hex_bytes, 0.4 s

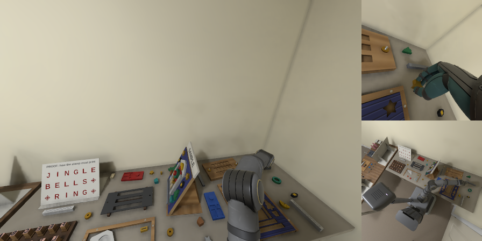R 453 557 531, 5 100 2, 67 -5 74, 11, tips 13 30 103, 20 53 105, 5 53 105. Base. Camera 635, 0 39 92, 100 0 0

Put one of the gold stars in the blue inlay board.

8256567FC76F74AAF7FFF800800800800800800800800800800800800
